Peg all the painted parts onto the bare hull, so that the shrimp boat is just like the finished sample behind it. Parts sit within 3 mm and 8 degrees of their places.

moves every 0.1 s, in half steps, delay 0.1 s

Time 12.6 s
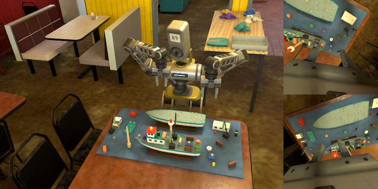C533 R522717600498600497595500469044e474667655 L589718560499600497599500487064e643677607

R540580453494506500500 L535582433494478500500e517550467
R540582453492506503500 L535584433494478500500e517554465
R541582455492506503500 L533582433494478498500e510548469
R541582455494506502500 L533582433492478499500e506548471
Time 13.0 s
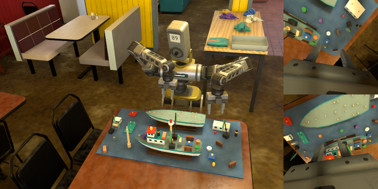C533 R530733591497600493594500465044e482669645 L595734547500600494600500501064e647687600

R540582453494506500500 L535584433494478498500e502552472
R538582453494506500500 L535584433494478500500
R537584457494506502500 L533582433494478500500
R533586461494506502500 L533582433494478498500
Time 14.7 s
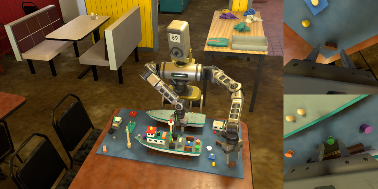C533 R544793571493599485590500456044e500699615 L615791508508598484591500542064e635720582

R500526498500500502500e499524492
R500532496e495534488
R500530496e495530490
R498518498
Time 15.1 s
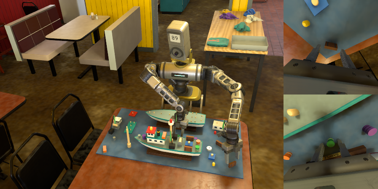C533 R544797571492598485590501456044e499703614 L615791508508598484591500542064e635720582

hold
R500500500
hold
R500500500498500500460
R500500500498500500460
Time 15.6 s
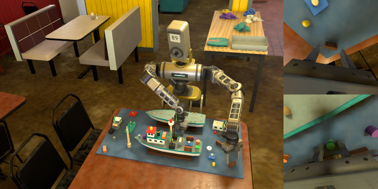C533 R544799571492598485590501456044e499705613 L615791508508598484591500542064e635720582

R500500500500500500464
hold
R502496500
R506468502500498500500
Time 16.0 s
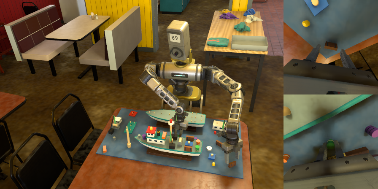C533 R544799571492598484590500456024e499705613 L615791508508598484591500542064e635720582

R514438505500494500500
R525432512500482500500
R535444517500468500500
R541456517500464500500
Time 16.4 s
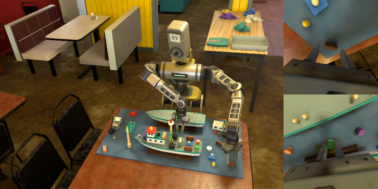C533 R548788572493598483594500465023e498700615 L615791508508598484591500542064e635720582

R542462519500464500500
R544468519502462500500
R544472519502462500500
R544476519500464500500
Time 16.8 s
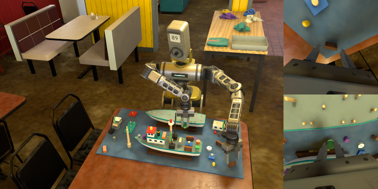C533 R557780576498598483600500492023e500696616 L615791508508598484591500542064e635720582

R544478519500464500500
R544478519500462500500e516494503
R542480519500462500500
R544480521500464498500
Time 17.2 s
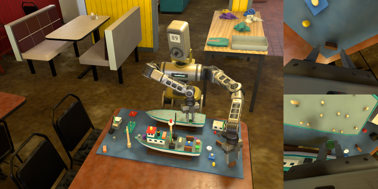C533 R567775580503598483598500520023e503696617 L615791508508598484591500542064e635720582

R546480523500464498500
R548480522500464500500
R552482524502464500500
R554496524502464500500
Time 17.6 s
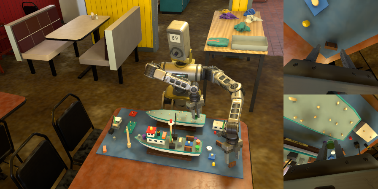C533 R577770585508598484589500546023e506696616 L615791508508598484591500542064e635720582

R552512524500468500500
R533526515498482500500
R514532505
R502524500
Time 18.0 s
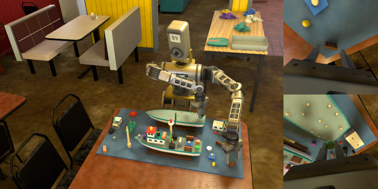C533 R586773589510598486579500562023e513699615 L615791508508598484591500542064e635720582

hold
hold
hold
R500500502
R500504502
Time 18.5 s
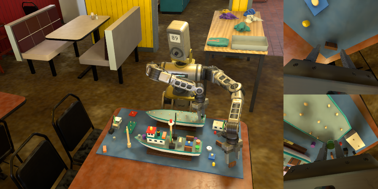C533 R586776589511598486579500561023e514701615 L615791508508598484591500542064e635720582

R500506502498500500500
R500510502
R500510500
R498512500
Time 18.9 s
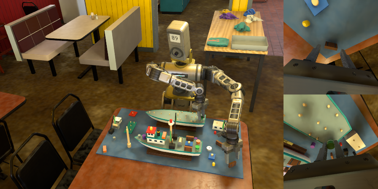C533 R586777589511598485579501561023e514701615 L615791508508598484591500542064e635720582

R498512500
R500512500e506500500
R500512500
R500508500
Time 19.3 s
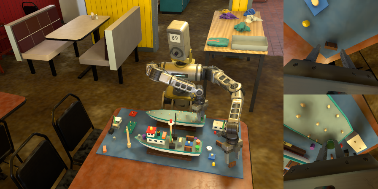C533 R586780589511598485579501561023e514701614 L615791508508598484591500542064e635720582

hold
hold
R500500500
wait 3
R500500500500500500517 L502518496
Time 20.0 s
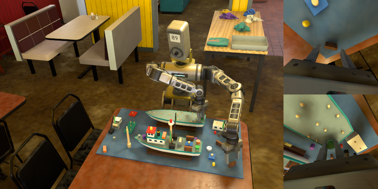C533 R586780589511598485579501561023e514701614 L615791508508598484591500542064e635720582

L506538494500502502500
L506542494
L504532494
R500500500 L500518498
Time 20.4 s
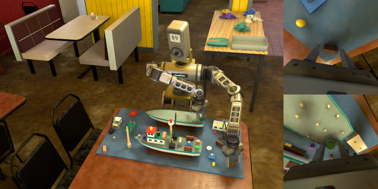C533 R586780589511598485579501561040e514701614 L616798507507599485591500541064e634724582

hold
hold
hold
R500500500500500500526 L500500500500500500460
L500500500500500500460
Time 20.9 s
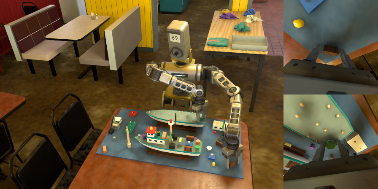C533 R586780589511598485579501561040e514701614 L616799507507599484591500541064e633726581

L500500500500500500460
L500500500500500500490
R500494500 L498496502500500500490
R496466506 L491474515500502500490
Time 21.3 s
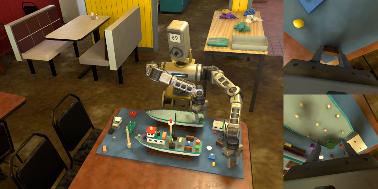C533 R586780589511598485579501561066e514701614 L616799507507599484591500541045e633726581

R491434511 L482452531500506500500
R477418512500506500500 L468450557500514500500
R461420509500512500500 L458464579500518500500
R431454509500516500500 L451472590502520500500
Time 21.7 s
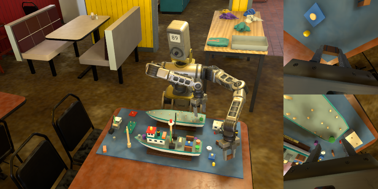C533 R583766591510598485581501559066e510695616 L611791516506598483594500535045e640718584

R405490511500518500500e417472520 L449474592502522500500e544478527
R390512510502518500500e410480523 L449474592502524500500
R391514512502520500500 L449474592502524500500
R391514512500522500500 L449474592502526500500
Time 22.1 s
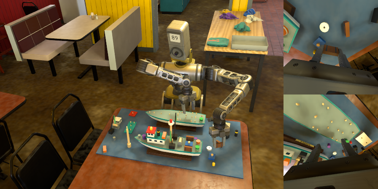C533 R562764594509598484588500548066e494689621 L600785535503598483598500518045e650712590

R389516513500522502500 L449474590502526500500
R391516512502522502500e417500543 L451474590502526500500
R391514512502522500500e418502550 L451474590502526500500
R391514512500524500500e418506554 L449474590500524500500
